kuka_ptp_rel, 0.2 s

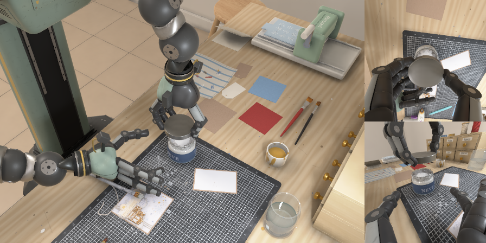R joints 43 71 -86 113 15 15 147, 523 -147 51, 55 82 -16, 83 -56 0, 104, tips 0 -62 145, 23 103 129, 0 60 147, -23 103 129. L joints 111 -8 -116 69 -69 30 -9, 562 -80 115, 0 0 -100, 100 4 0, 64, tips 0 43 145, 23 -31 146, 0 -39 146, -23 -33 146. Torso joints 621. Camera 918 -558 772, -40 55 -74, 81 59 0

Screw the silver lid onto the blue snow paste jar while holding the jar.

R: PTP_REL {A1 0.16, A2 -0.02, A3 0.00, A4 0.05, A5 -0.32, A6 -0.20, A7 -0.11}
R: GRIP(104.0)
L: PTP_REL {A1 -0.03, A2 -0.22, A3 -0.15, A4 -0.39, A5 -0.14, A6 0.23, A7 -0.25}
L: GRIP(49.1)
